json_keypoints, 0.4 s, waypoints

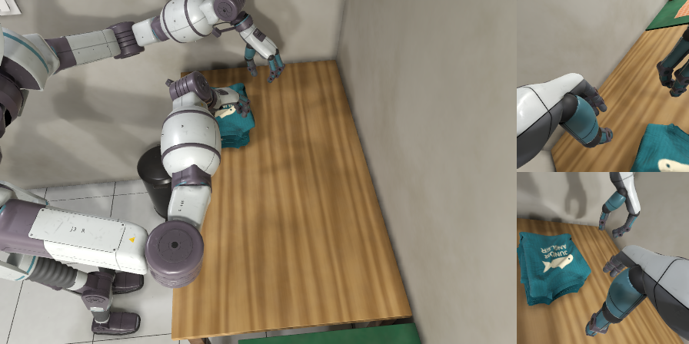R 626 206 222, -1 0 -100, 77 63 -1, 114, tips 21 -9 153, 30 125 154, 6 125 155. L 762 389 244, 0 -1 -100, -87 49 0, 40, tips 21 -28 153, 30 -88 155, 6 -89 155. Base. Camera 684 -688 1181, 2 58 -81, 100 -9 -3
{"right": {"points": [627.1, 205.7, 341.9, 574.1, 163.4, 222.4, 677.7, 248.2, 221.5], "thumb": [21.1, -9.2, 152.8], "index": [29.6, 125.3, 154.3], "middle": [5.7, 124.9, 154.5]}, "left": {"points": [762.6, 389.8, 364.3, 736.2, 403.6, 244.2, 788.5, 374.1, 244.3], "thumb": [21.3, -28.0, 153.4], "index": [29.7, -88.4, 155.2], "middle": [5.9, -88.6, 154.7]}, "base": [0.0, 0.0, 0.000]}

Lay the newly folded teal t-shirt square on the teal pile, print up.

{"right": {"points": [627.2, 205.7, 341.9, 574.1, 163.4, 222.4, 677.7, 248.2, 221.4], "thumb": [20.9, -9.9, 153.2], "middle": [5.7, 124.7, 154.6]}, "left": {"points": [761.7, 385.2, 381.3, 720.8, 407.1, 261.2, 802.0, 361.3, 261.4], "thumb": [21.2, -10.1, 153.4], "index": [29.7, -106.1, 155.2], "middle": [5.9, -106.5, 154.8]}, "base": [-0.1, 0.0, 0.000]}
